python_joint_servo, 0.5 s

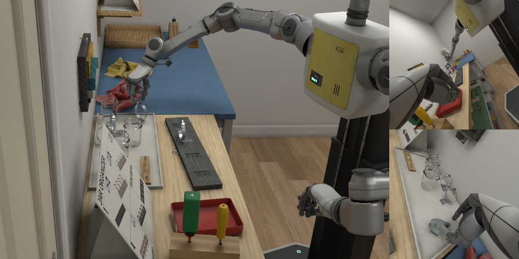R joints 20 85 -53 65 -36 34 112, 543 -655 103, -1 0 -100, 95 31 -1, 20, tips 14 25 134, 17 76 135, 7 47 80, -11 43 71. L joints 8 79 -14 104 143 -75 -87, 431 370 194, -3 -47 -88, 6 88 -47, 0, tips 19 -53 132, 24 -61 136, 6 -49 132, -11 -55 131. Torso joints 816. Camera 1207 1177 968, -41 -79 -46, -90 43 6
right.servo_j([0.342, 1.492, -0.930, 1.138, -0.628, 0.595, 1.946])
right.gripper.move(0.020)
right.move_thumb(0.014, 0.025, 0.134)
right.move_index(0.017, 0.076, 0.135)
right.move_middle(0.007, 0.047, 0.080)
right.move_ring(-0.011, 0.043, 0.071)
left.servo_j([0.134, 1.372, -0.237, 1.818, 2.494, -1.304, -1.513])
left.gripper.move(0.000)
left.move_thumb(0.019, -0.053, 0.132)
left.move_index(0.024, -0.061, 0.136)
left.move_middle(0.006, -0.049, 0.132)
left.move_ring(-0.011, -0.055, 0.131)
torso.move(0.816)

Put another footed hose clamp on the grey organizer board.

right.servo_j([0.338, 1.472, -0.931, 1.122, -0.627, 0.588, 1.932])
right.gripper.move(0.019)
right.move_thumb(0.014, 0.026, 0.134)
right.move_index(0.016, 0.075, 0.135)
left.move_thumb(0.021, -0.074, 0.121)
left.move_index(0.021, -0.042, 0.128)
left.move_middle(0.006, -0.047, 0.131)
